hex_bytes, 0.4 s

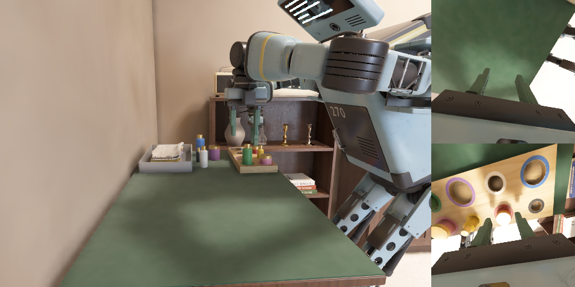R 182 253 1245, 0 100 0, -8 0 100, 50. L 83 126 772, 0 100 1, 98 0 18, 55. Base. Camera 338, 0 21 98, 100 0 0

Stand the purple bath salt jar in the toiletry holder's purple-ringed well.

8F88087858008008008C38008008008008008007F8800800800
